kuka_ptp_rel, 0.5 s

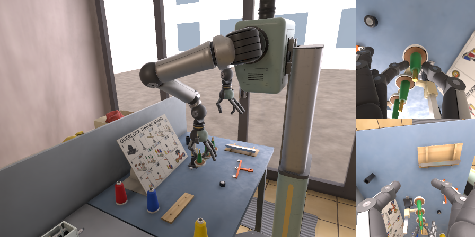R joints 97 67 -124 136 -68 -17 -25, 323 -302 247, 0 0 -100, -100 0 0, 56, tips 0 -38 145, 23 102 129, 0 36 146, -23 103 129. L joints 77 19 -123 114 -60 -26 18, 321 84 124, 0 1 -100, 96 27 0, 22, tips 0 21 144, 23 -79 145, 0 -19 146, -23 -79 145. Torso joints 927. Base. Camera -169 1039 701, 51 -80 -33, -85 -52 -5

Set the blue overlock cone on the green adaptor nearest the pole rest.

R: PTP_REL {A1 0.01, A2 -0.21, A3 0.04, A4 0.10, A5 -0.08, A6 -0.02, A7 0.31}
R: GRIP(56.6)
L: PTP_REL {A1 6.39, A2 7.54, A3 2.01, A4 9.01, A5 -3.80, A6 2.86, A7 1.02}
L: GRIP(57.8)
L: SET_thumb({thumb_x 0.0, thumb_y 12.3, thumb_z 0.2})
L: SET_index({index_x 0.0, index_y -15.3, index_z -11.1})
L: SET_middle({middle_x 0.0, middle_y -12.6, middle_z 0.1})
L: SET_ring({ring_x 0.0, ring_y -15.0, ring_z -11.3})
